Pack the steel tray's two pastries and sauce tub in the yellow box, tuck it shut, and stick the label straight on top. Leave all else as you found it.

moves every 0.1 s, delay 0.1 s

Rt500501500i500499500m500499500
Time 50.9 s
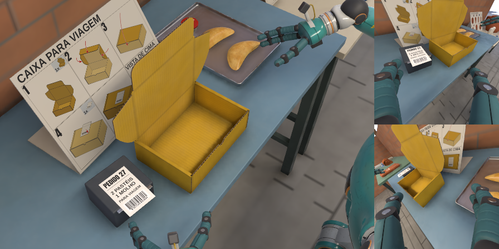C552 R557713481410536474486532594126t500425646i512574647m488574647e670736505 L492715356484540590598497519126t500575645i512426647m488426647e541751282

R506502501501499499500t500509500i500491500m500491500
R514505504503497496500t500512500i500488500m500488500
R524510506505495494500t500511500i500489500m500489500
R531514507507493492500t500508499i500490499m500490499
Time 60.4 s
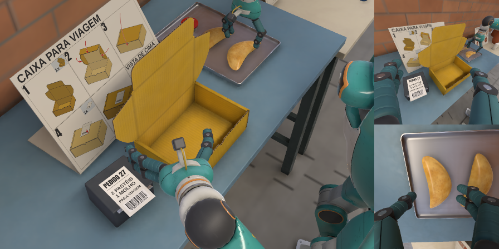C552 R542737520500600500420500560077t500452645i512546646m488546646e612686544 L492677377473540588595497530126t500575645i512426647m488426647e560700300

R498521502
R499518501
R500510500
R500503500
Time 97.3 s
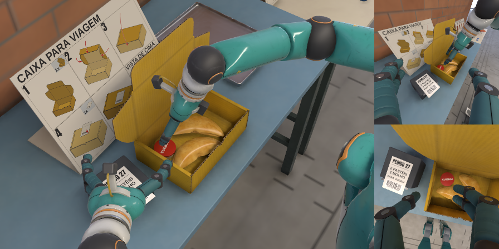C552 R492708415468594512535500594058t500462645i512537646m488537646e573670447 L473677368503543590600496498116t500567646i512434647m488434647e509698270

R517484535501494504500t500505500i500495500m500495500 L500503532489495499500t500492500i500511500m500511500
R520483540501493504500t500505500i500495500m500495500 L499504536488494499500t500493500i500511500m500511500
R520483541501493504500i500497500m500497500 L499505538487494498500t500494500i500511500m500511500
R520481540500493504500t500514497i500490498m500490498 L499504539487494498500t500494500i500511500m500511500
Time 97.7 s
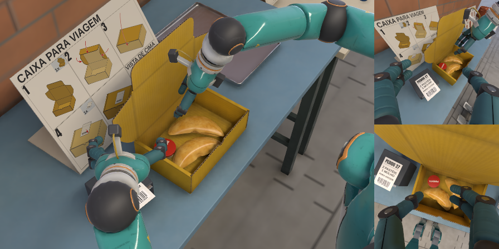C552 R499701432461592510526500597048t500467646i512532646m488532647e584669462 L473679383498558581600495507093t500557646i512447647m488447647e499688279

R522482539500492504500t500504500i500497500m500497500 L499504539487494499500t500494500i500511500m500511500e481482542
R523481539501492504500t500498500i500500501m500501500 L500504538487493499500t500493500i500511500m500511500e484484546
R523481539501492503500m500504501 L500504538487493498500t500492500i500511500m500511500
R521482540500492503500e532498520 L499505538487494498500t500491500i500512500m500512500
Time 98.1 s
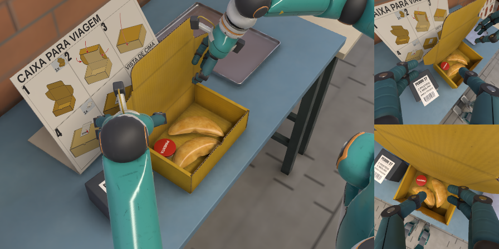C552 R509692449455589506514500599043t500470645i512530647m488530646e600667474 L473682399492573568598495518073t500550646i512460647m488460647e492680299

R517482541500493503500i500501500 L499505539488494498500t500491500i500505500m500505500
R504485541499494502500 L500504537488494499500t500491500i500505500m500505500
R492487538499494502500 L499503534489495499500t500491500i500503500m500503500
R487493530499496501500 L497503526491496498500t500498499i500504499m500504499
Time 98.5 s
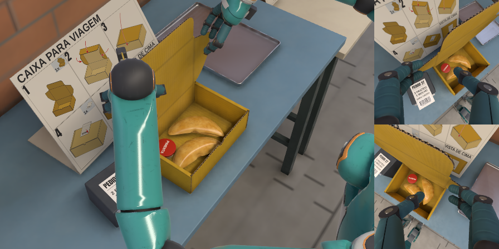C552 R512686466452588500503502600045t500468645i512531647m488531647e607665478 L472684415489584552596497526055t500539646i512467647m488467647e491671321

R488497521499498500500 L497502518493497498500t500487497i500513497m500513497
R493499510 L498500509t500497500i500501500m500501500
Lt500487498i500507499m500507499
R500500500500500500500 Lt500501501i500495501m500495501
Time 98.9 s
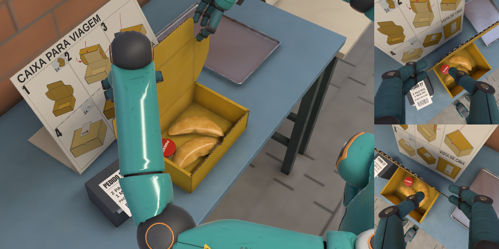C552 R508685472452588498501503600046t500468645i512531647m488531647e605664477 L471685420489588546596497529040t500531645i512473646m488473646e492668328

R500500500
R500500500 Lt500504501
hold
hold
hold
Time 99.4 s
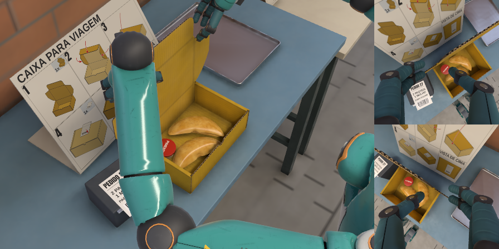C552 R509685472452588498501503600046t500468645i512531647m488531647e605663477 L471684420489588547596497529045t500532645i512470646m488470646e492668328

R500499499
hold
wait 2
R497505502 L496505503
R493510504 L493511507
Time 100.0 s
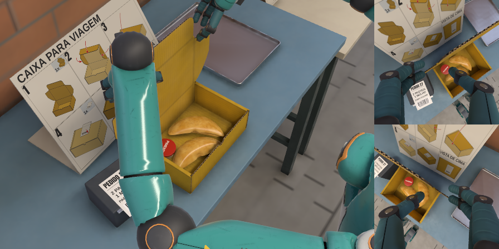C552 R508685471452588498501503600046t500468645i512531647m488531647e605664477 L471685420489588547596497529045t500532645i512470646m488470646e492668328

R491516506 L492517509499500500500
R491518505501500500500 L493520509
R494522503 L496523506
R497523500 L498523504
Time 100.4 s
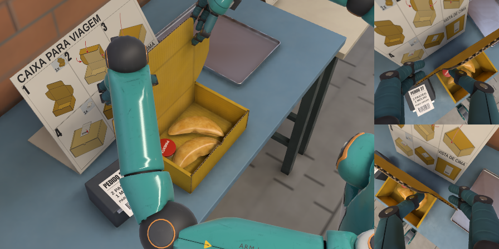C552 R505692474452588498501503600046t500468645i512531647m488531647e603667476 L468692424489588546596497529045t500532645i512470646m488470646e493671331

R499518500500501500500 L500518502500499500500
R500509500499503500500 L500509500501497500500
R502503499497509500500 L500503497501491498500
R504501499496515499500 L501500495500485496500
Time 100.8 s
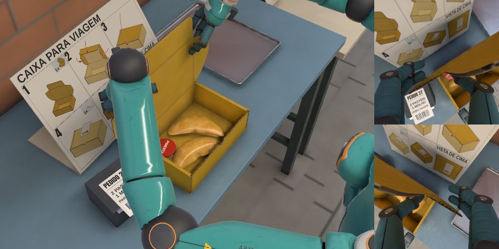C552 R504698474452588499505504600046t500468645i512531647m488531647e604670476 L468699424487588546594496533045t500532645i512470646m488470646e493674330

R506499500496517499500 L502498494500482495500e501504500
R507498500495518499500 L503498494501482495500
R506498499495519499500 L503499496501482495500m500499500
R505498498495519500500 L503499496501481495500
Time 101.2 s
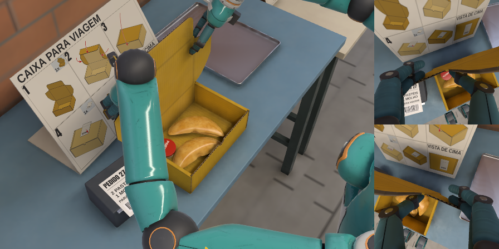C552 R507698473454588505531511594047t500467645i512531647m488531647e605669476 L468698421482588543582489556046t500533646i512470646m488470646e493676329

R504498497494519501500e500504499 L504498497502481495500
R504498497494519501500e499505498 L505498498503481494500t500498500
R504498495493519501500t500502501 L506498499503481494500
R503499493493519501500 L507499500503481494500
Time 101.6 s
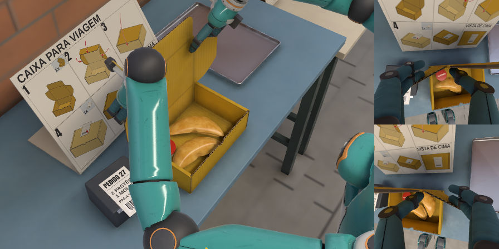C552 R509697472455588511555519581047t500467645i512531647m488531647e605671476 L470697420478589540563481576046t500533646i512470646m488469646e494677330

R501499493493519501500 L507498501503481493500
R499498493493518502500t500501500 L507498501504481493500
R497498492492517502500 L507498504504483494500
R496498491492515502500t500498500m500499500 L507499506504485494500m500501500e504506509
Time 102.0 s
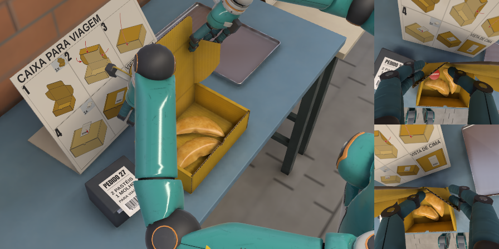C552 R509696469456589513574528561044t500471646i512531647m488532647e603672475 L473697421475589538538472588044t500530645i512470646m488468647e495678332

R495498490494510502500t500497500 L509498508504490495500t500503500e504506510
R494499488496505502500t500496500 L509499509503495496500m500503500
R494499488497501502500m500496499 L510499509503498497500t500504500
R494499488497500501500m500495499 L510499509503500498500m500505499
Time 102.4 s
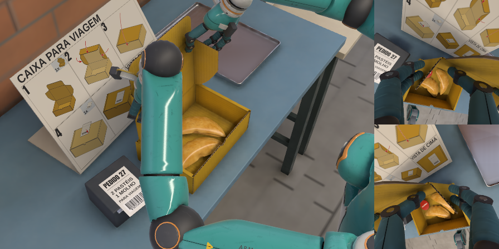C552 R507696465455588512580534548047t500468646i512531647m488534647e601673473 L476696424476589540524466591046t500531645i512470646m488466647e496680335

R496500491498500501500m500494499 L507500507m500506499
R497500495t500501500m500493499 L504500504501501499500
R499500498 Lm500507499
Rm500492499 L502500502t500502501
